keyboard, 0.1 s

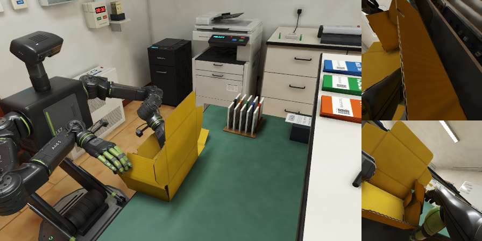R -230 576 651, 51 78 -36, 61 -62 -49, 92, tips 15 -6 124, 20 102 125, 4 100 125, -13 100 121, -27 99 105. L -25 634 799, 79 61 -6, 5 2 100, 0, tips 16 -42 123, 21 -56 124, 3 -56 125, -13 -56 122, -28 -56 110. Base. Camera 1460, -2 52 85, 100 5 0

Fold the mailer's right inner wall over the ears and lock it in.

R> d1 e3 l1 x6 thumb 1 6 1 index -1 -2 1 middle 0 -2 0 ring -1 -1 -1 little -1 -2 1 L> w1
